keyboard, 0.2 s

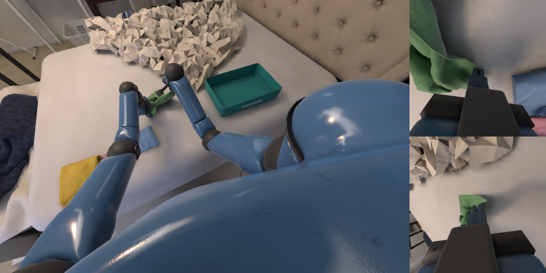R -182 547 602, -27 82 51, 79 49 -37, 2. L -337 674 512, 6 99 11, 5 10 -99, 2. Base. Camera 691, 0 88 48, 100 0 0

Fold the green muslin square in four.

R> x2 L> z3
